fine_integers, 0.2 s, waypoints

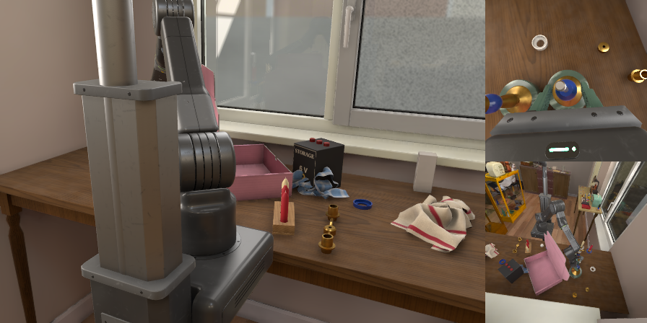R 569 485 985, 7 52 -85, 99 -14 0, 58. Base. Camera -625 -395 1373, 87 39 -31, 41 -91 2
56909,48529,98523,-20572,-17789,-5814,5779,0,0,0

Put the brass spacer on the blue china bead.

56979,48498,99797,-20572,-17782,-5836,5779,0,5,0
